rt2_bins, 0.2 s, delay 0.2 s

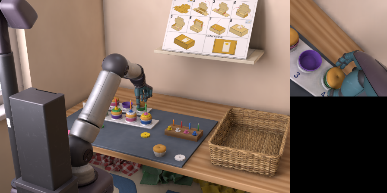R 726 115 54, 0 0 -100, 98 17 0, 61, tips 15 8 125, 24 84 126, 7 85 125, -10 41 65, -22 39 59. Camera -892 -821 830, 81 46 -37, 49 -87 -2

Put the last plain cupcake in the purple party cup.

0 128 128 134 128 128 128 85 128 126 128 128 130 128 128 130 128 128 128 128 128 128 128
